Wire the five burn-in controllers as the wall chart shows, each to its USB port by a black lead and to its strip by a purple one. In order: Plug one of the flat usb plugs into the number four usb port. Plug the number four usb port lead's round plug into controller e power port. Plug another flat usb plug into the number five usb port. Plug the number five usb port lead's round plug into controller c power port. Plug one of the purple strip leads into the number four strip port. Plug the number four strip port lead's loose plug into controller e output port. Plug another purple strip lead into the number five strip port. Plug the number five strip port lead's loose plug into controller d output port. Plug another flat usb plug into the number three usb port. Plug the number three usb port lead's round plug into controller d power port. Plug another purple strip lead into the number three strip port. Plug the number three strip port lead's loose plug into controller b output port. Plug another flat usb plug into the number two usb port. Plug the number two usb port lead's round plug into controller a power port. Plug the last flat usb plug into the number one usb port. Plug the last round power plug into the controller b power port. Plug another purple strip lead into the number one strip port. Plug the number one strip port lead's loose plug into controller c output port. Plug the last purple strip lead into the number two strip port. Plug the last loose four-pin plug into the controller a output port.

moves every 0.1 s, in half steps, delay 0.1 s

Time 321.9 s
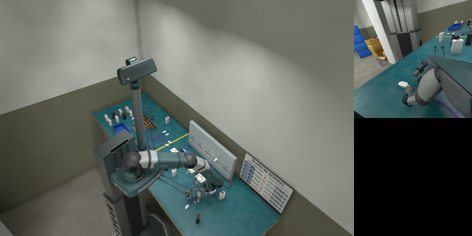C540 R529897489457564436417500556019t517523606i517571608m506543574e522797497

R500500500
hold
R500500500
R495502495
R489506490500502500500
R481512483500504500500
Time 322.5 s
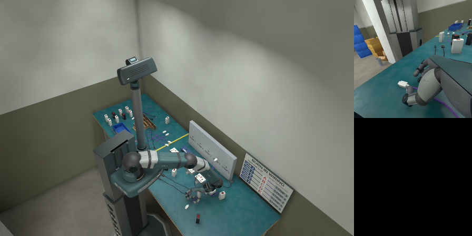C540 R529897489457564436417500556019t517523606i517571608m506543574e522796497

R473518479500504500500
R473520479500504500500
R477522482500504500500
R484522487
R493522495
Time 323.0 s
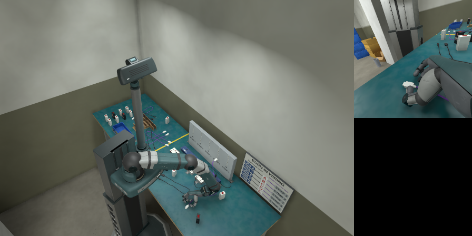C540 R522903484455564438419500559019t517523606i517571608m506543574e523797493

R498518500500500500500
R498512500
hold
R500504500i500497499
Rt500504499i501494498m500500497
